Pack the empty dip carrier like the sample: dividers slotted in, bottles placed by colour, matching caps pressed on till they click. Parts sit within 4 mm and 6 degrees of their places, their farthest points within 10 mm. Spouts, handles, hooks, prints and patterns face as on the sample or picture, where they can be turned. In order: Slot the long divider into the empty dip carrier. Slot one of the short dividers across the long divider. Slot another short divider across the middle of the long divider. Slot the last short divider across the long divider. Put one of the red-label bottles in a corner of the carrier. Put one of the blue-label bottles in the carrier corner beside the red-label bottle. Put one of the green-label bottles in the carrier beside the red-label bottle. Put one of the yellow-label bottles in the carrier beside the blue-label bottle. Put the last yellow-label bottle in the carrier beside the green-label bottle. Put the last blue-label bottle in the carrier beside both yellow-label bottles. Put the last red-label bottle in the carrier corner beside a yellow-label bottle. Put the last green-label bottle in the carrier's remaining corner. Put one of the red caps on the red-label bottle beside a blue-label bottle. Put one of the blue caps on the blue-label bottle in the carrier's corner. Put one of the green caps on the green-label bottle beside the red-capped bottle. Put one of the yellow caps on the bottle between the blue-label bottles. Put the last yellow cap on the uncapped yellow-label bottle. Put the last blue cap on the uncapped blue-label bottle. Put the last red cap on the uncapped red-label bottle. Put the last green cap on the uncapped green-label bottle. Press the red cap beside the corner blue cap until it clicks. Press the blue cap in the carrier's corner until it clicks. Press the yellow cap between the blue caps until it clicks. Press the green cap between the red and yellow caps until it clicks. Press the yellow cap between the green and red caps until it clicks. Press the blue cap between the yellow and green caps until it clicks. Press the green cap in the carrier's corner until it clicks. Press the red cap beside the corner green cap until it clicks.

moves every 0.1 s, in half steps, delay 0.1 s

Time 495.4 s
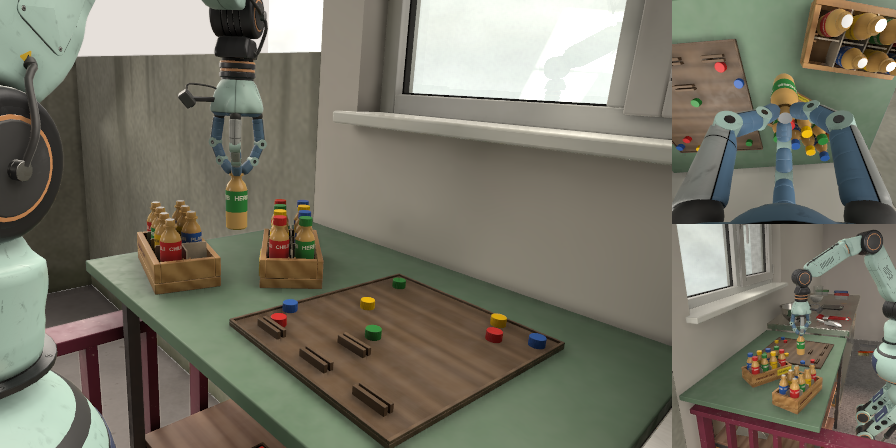C515 R456533474501600500487500599012t500487646i514508646m489506646e444437395

R415524542499482501500
R433542534499486501500
R459550522
R482548508501498501500
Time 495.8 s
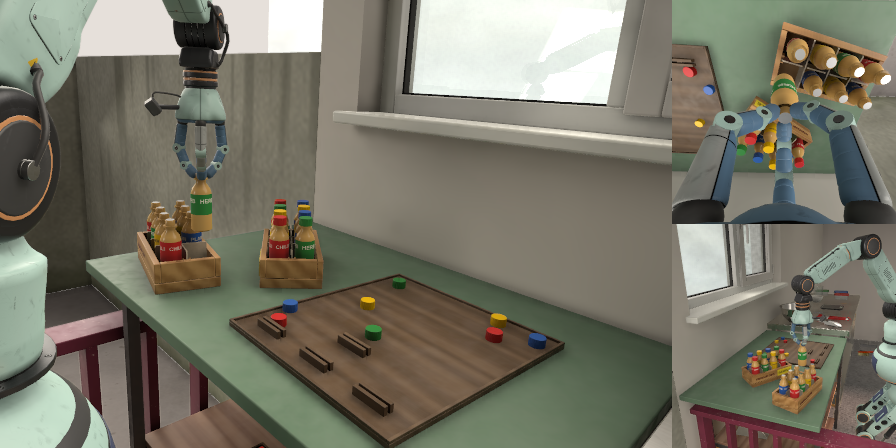C515 R439540483501600500476501597012t500487646i514508646m489506646e438442403

R496530502
hold
hold
hold
R503506497501494501500
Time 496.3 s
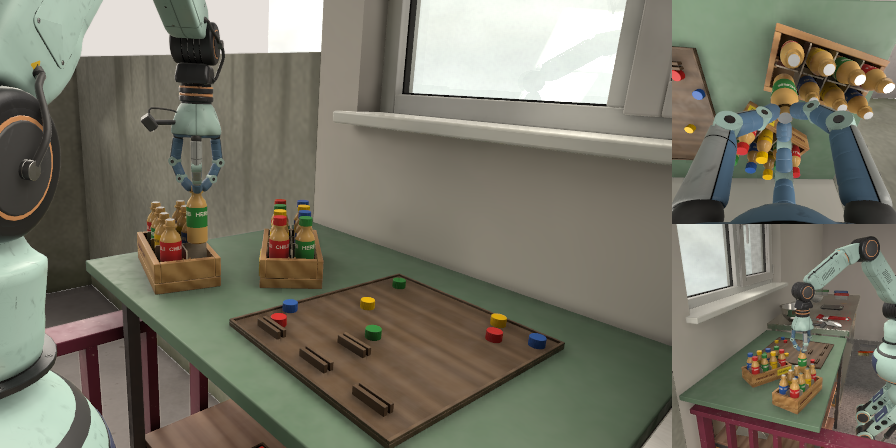C515 R438545484500600500476500597012t500487646i514508646m489506646e437444406

R503514497503490503500
R501528499
R500542500
R500554500
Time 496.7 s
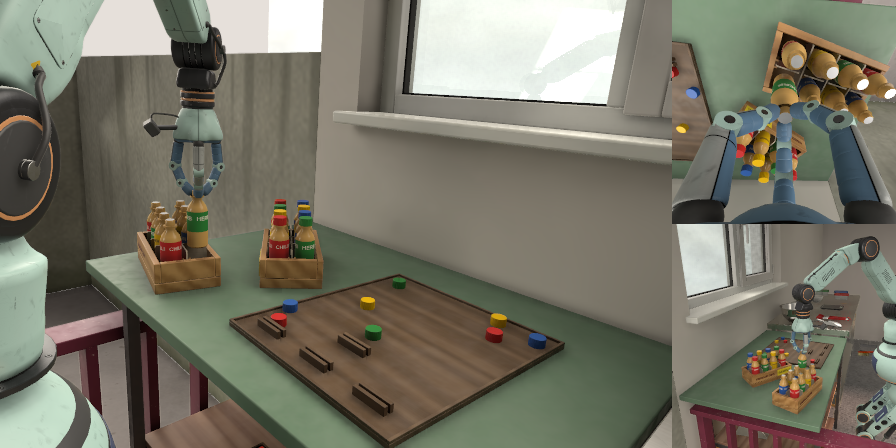C515 R439548483499600501471498596012t500487646i514508646m489506646e438444406

R500554500
R500544500
R500528500
hold
